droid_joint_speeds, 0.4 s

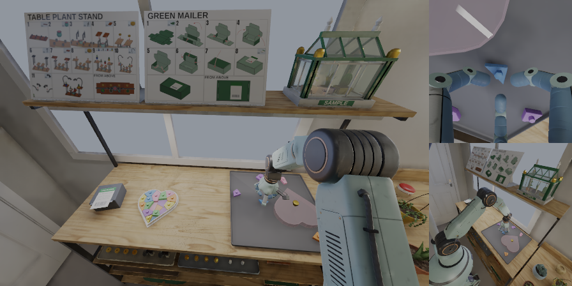R joints 2 38 98 0 39 -102, 515 -18 48, -1 0 -100, -16 99 0, 32, tips 0 -24 132, 21 12 132, -21 12 132. Torso joints 313. Base. Camera 57 215 722, 81 5 -58, 6 -100 0

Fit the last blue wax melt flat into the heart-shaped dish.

[0.01, 0.01, 0.00, 0.00, -0.02, 0.01, 0.77, 0.000, 0.000, 0.000, 0.000, 0.000, 0.000, 0.000, 0.000, 0.000, 0.000, 0.000, 0.000, 0.000]
